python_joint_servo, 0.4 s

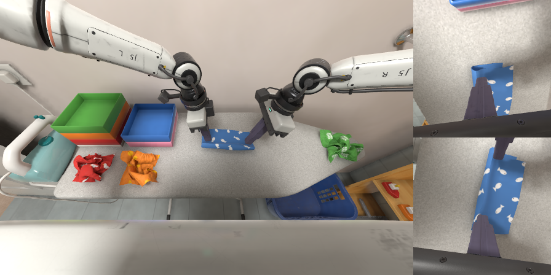R joints 115 46 -127 112 -70 53 143, 422 -155 927, 0 28 -96, 100 1 0, 0. L joints 114 13 -125 97 -63 49 -21, 436 -4 926, 0 -20 -98, 100 0 0, 0. Torso joints 385. Base. Head 0 55. Camera 142 0 1343, 57 0 -82, 0 -100 0
right.servo_j([1.999, 0.799, -2.224, 1.958, -1.227, 0.923, 2.498])
right.gripper.move(0.000)
left.servo_j([1.981, 0.221, -2.174, 1.701, -1.101, 0.863, -0.369])
left.gripper.move(0.000)
torso.move(0.385)
base.move(0.000, 0.000, 0.000)
head.move(0.001, 0.959)

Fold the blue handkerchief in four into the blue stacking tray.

right.servo_j([1.971, 0.818, -2.243, 2.015, -1.298, 0.883, 2.552])
left.servo_j([1.978, 0.218, -2.211, 1.777, -1.158, 0.789, -0.294])
head.move(-0.001, 0.958)
